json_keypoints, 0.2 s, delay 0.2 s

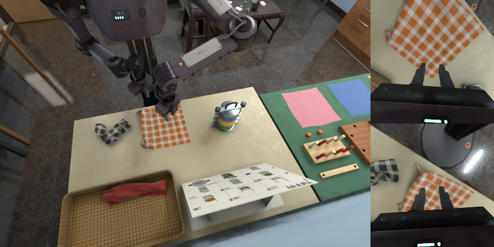R 230 -29 132, 1 0 -100, -59 81 0, 30. L 380 75 139, 0 0 -100, -58 82 0, 30. Base. Camera 838 35 844, -49 13 -86, 24 97 1
{"right": {"points": [229.7, -29.1, 252.3, 244.9, -49.2, 132.3, 215.7, -8.8, 132.2]}, "left": {"points": [379.8, 74.6, 259.0, 365.3, 95.4, 139.1, 394.3, 54.7, 138.9]}, "base": [0.0, 0.0, 0.000]}

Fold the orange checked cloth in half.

{"right": {"points": [231.3, -8.7, 259.7, 240.6, -32.2, 139.8, 222.4, 14.2, 139.6]}, "left": {"points": [418.8, 52.2, 264.9, 409.3, 76.1, 145.0, 427.4, 29.5, 144.7]}, "base": [-0.2, 0.1, 0.000]}
